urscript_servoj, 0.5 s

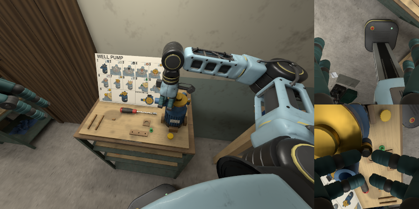R joints 92 60 -83 119 95 -97 -76, 409 -213 1008, -1 -1 -100, -71 70 0, 11, tips 19 -14 109, 19 13 109, -19 11 108, -19 -10 108. L joints 152 49 -116 109 -46 101 -35, 362 196 1205, 0 0 -100, 0 -100 0, 112, tips 19 66 131, 19 -66 131, -19 -66 131, -19 66 131. Torso joints 693. Base. Head -24 49. Camera 125 -32 1390, 60 -27 -75, -41 -91 0
servoj([1.6039, 1.0449, -1.4512, 2.0835, 1.6586, -1.6976, -1.3214]) # right
rq_move(230) # right
set_thumb([0.019, -0.014, 0.109]) # right
set_index([0.019, 0.013, 0.109]) # right
set_middle([-0.019, 0.011, 0.108]) # right
set_ring([-0.019, -0.010, 0.108]) # right
servoj([2.6588, 0.8571, -2.0244, 1.9078, -0.8076, 1.7551, -0.6084]) # left
rq_move(0) # left
set_thumb([0.019, 0.066, 0.131]) # left
set_index([0.019, -0.066, 0.131]) # left
set_middle([-0.019, -0.066, 0.131]) # left
set_ring([-0.019, 0.066, 0.131]) # left
set_torso([0.693])
set_base([0.000, 0.000, 0.0000])
set_head([-0.4212, 0.8498])

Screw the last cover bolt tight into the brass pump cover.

servoj([1.5853, 1.0876, -1.4243, 2.1829, 1.6643, -1.6995, -2.5930]) # right
rq_move(227) # right
set_index([0.019, 0.014, 0.109]) # right
set_middle([-0.019, 0.014, 0.109]) # right
set_ring([-0.019, -0.014, 0.109]) # right
servoj([2.6583, 0.8579, -2.0251, 1.9098, -0.8086, 1.7536, -0.6079]) # left
set_base([0.000, 0.000, -0.0002])
